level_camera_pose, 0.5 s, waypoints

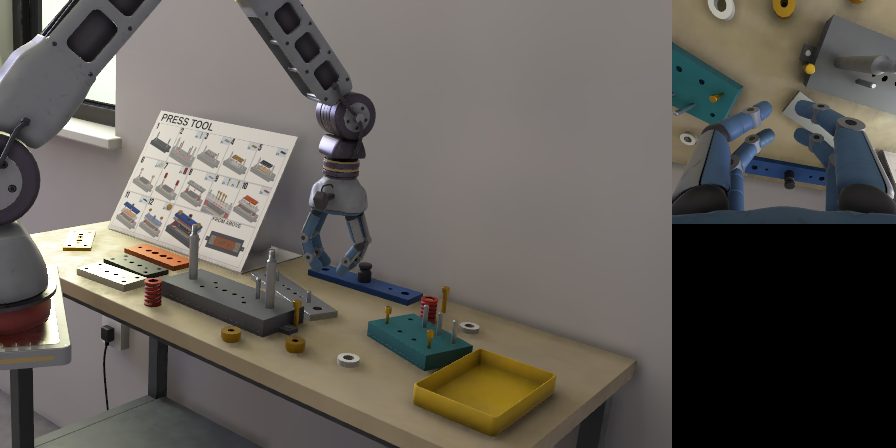R 26 401 1294, 0 100 0, -94 0 35, 25, tips 18 -20 146, 18 20 146, -18 19 146, -18 -20 146. Camera 1308, 2 25 97, 100 -8 0
R507600573500600500406500535025t500500500i500500500m500500500r500500500

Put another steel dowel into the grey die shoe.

R546603564500600501406499535025
